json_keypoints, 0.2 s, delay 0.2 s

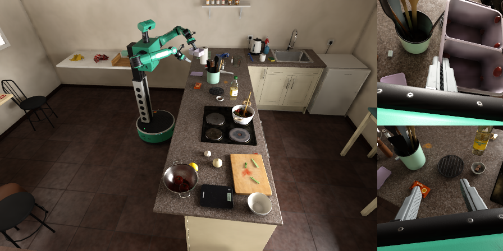R 591 -218 452, 61 50 -62, 64 -77 0, 64. L 572 222 412, 61 -32 -72, -38 -92 9, 2. Base. Camera 1097 -2166 1305, -20 73 -65, 97 24 -3
{"right": {"points": [518.4, -278.1, 525.7, 564.0, -185.5, 451.4, 618.0, -250.3, 451.7]}, "left": {"points": [498.5, 260.1, 498.6, 567.6, 211.2, 412.8, 576.1, 231.8, 410.9]}, "base": [0.0, 0.0, 0.000]}

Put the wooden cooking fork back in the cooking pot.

{"right": {"points": [517.5, -277.9, 526.2, 563.2, -185.3, 451.9, 617.2, -250.1, 452.2]}, "left": {"points": [492.6, 188.6, 440.7, 557.6, 134.3, 355.1, 566.9, 151.9, 353.3]}, "base": [0.0, 0.1, 0.000]}
